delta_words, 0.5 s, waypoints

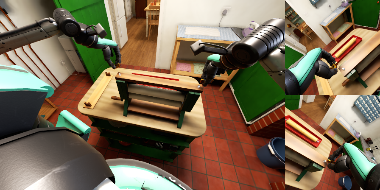R 242 281 320, 5 100 4, 26 -5 97, 8, tips 14 30 125, 24 49 125, 6 57 125, -10 42 58, -22 41 53. L -128 276 434, 13 99 -2, -47 4 -88, 11, tips 15 -30 124, 23 -56 125, 6 -57 125, -10 -43 57, -22 -42 52. Base. Head 32 47. Camera 561, -1 75 66, 100 2 0

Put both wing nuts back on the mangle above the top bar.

R right 0 tipaway 0 close 8t501510497i500501500m500495498r500499500l500500500 L right 2 down 8 near 19 tipnear 1 ccw 14 close 11t500492498i499504499m500504498r500500500l500500500 B500500500
